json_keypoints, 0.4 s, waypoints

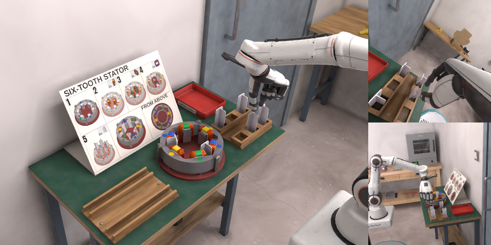R 554 -110 138, 0 0 -100, 3 -100 0, 5, tips 29 45 177, 30 87 178, 8 57 91, -14 53 84, -30 54 77. Base. Camera -103 924 961, 56 -56 -61, -68 -73 4
{"arm": {"points": [554.3, -109.9, 258.1, 553.6, -97.2, 138.2, 554.4, -122.5, 138.1], "thumb": [28.6, 45.4, 176.8], "index": [30.1, 86.8, 178.3], "middle": [7.5, 57.3, 91.1], "ring": [-13.9, 53.5, 84.2], "little": [-30.0, 53.7, 77.3]}, "base": [0.0, 0.0, 0.000]}

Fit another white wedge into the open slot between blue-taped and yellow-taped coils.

{"arm": {"points": [555.0, -108.8, 214.4, 554.4, -96.3, 94.4, 555.2, -121.6, 94.4], "thumb": [29.0, 45.4, 176.8], "index": [30.2, 86.7, 178.3], "middle": [7.5, 57.3, 91.0], "ring": [-14.4, 53.6, 83.7], "little": [-29.7, 54.0, 78.5]}, "base": [0.1, 0.0, 0.000]}
